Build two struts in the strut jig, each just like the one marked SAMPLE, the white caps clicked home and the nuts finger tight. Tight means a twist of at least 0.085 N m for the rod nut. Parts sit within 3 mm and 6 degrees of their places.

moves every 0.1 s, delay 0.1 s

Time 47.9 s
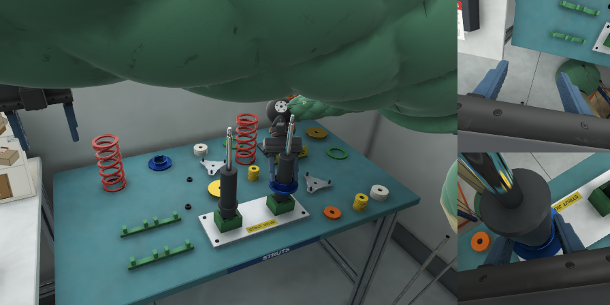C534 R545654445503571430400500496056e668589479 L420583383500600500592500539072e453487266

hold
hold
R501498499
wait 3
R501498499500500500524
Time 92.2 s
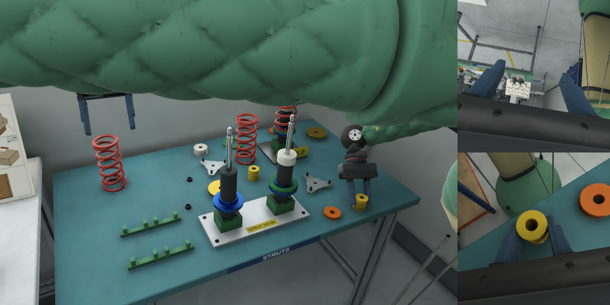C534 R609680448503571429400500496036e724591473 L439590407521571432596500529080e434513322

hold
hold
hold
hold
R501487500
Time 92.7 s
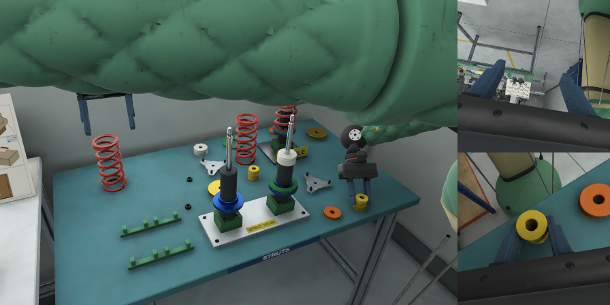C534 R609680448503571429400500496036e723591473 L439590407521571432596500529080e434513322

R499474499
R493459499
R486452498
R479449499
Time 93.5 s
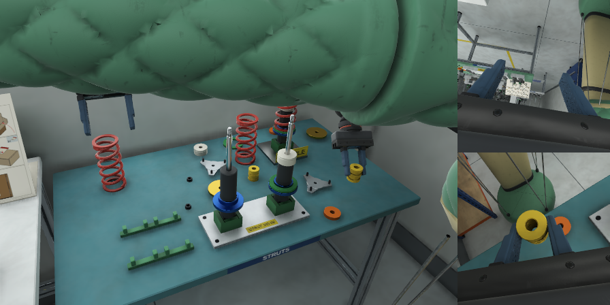C534 R596647448503571429400500496036e719580480 L439590407521570432596500529080e434513322

R473450498
R473450497
R473451497e470482513
R473451498
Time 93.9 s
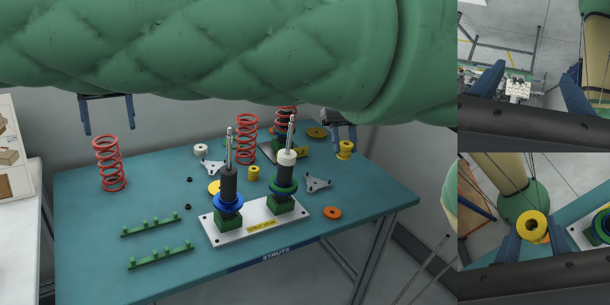C534 R584627447503571429400500496036e710574485 L439590407521571432596500529080e434513322

R473451498
R472452497
R471452497
R468453497
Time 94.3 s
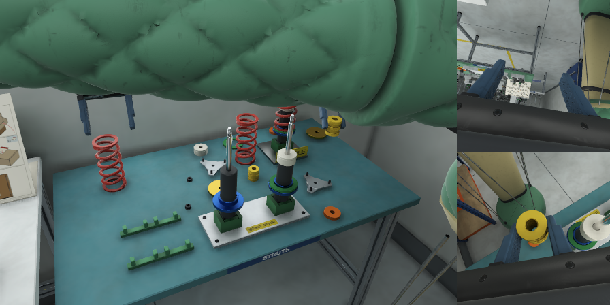C534 R572607447503571429400500496036e699566490 L439590407521570432596500529080e434513322

R465456497e458481507
R461461497e453479506
R458467496e451483503
R461487497e454497498
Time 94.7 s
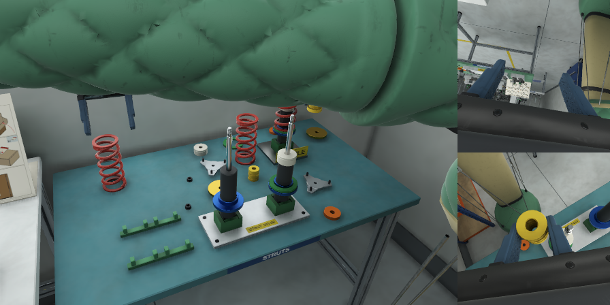C534 R556590446503571429400500496036e683557493 L439590407521571432596500529080e434513322

R467505497
R482514498
R495511499
R502506499
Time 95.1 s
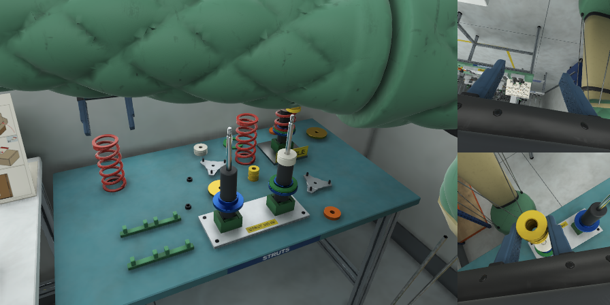C534 R544592445503570429400500496036e670557492 L439590407521571432596500529080e434513322

hold
hold
hold
hold
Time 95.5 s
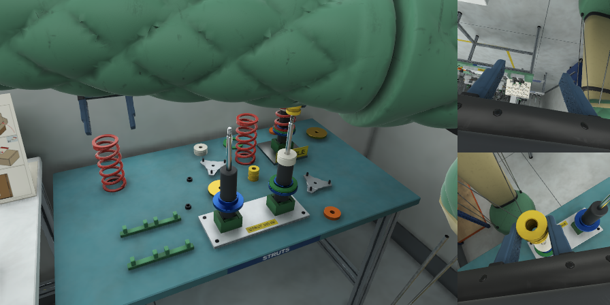C534 R545593445503571429400500496036e670558492 L439590407521571432596500529080e434513322

hold
R501500500
R502502500
R502503500
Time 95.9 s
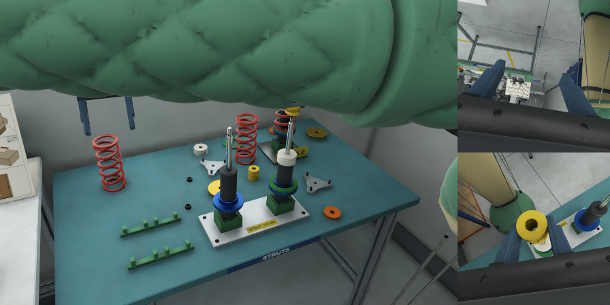C534 R544593445503571429400500496036e670558492 L439590407521571432596500529080e434513322

R501503500
R501504500
R501504499
R501504499
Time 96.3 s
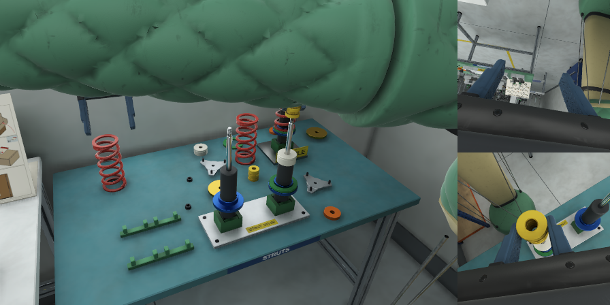C534 R545596446503571429400500496036e670559492 L439590407521571432596500529080e434513322

R502503499
R502504499
R502504499
R501504499
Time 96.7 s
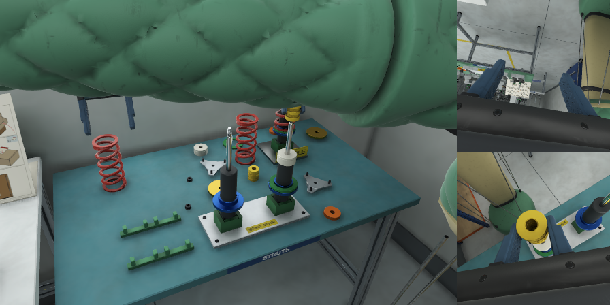C534 R545598445503571429400500496036e670561492 L439590407521571432596500529080e434513322

R501503500
R501503500
R501504499
R502504499
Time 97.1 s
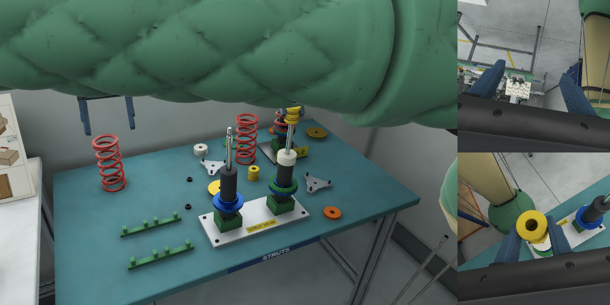C534 R544600446503571429400500496036e670562491 L439590407521571432596500529080e434513322

R502504499
R501502499
hold
hold
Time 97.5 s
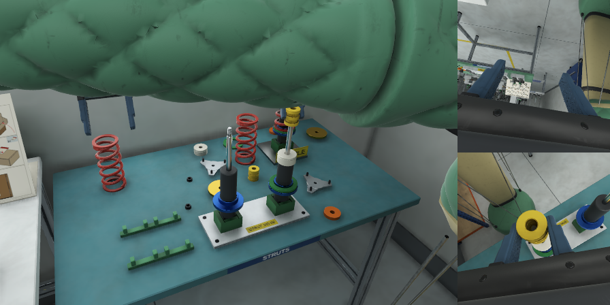C534 R544601445503570429400500496036e670563491 L439590407521571432596500529080e434513322

hold
hold
R502508499
R502518499
R501528499
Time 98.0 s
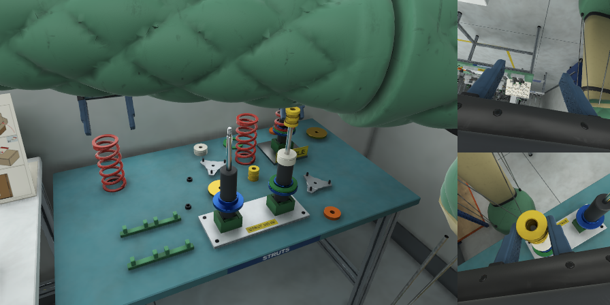C534 R544603445503571429400500496036e670563491 L439590407521571432596500529080e434513322

R501533500e492514494
R501536500
R502533500
R502525499
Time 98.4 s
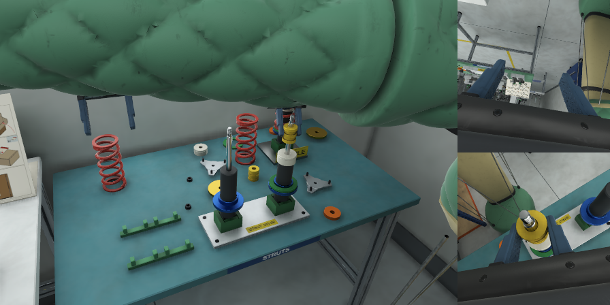C534 R544616446503570429400500496036e670569489 L439590407521571432596500529080e434513322

R501514500
R501508499
R501504499
R501502500
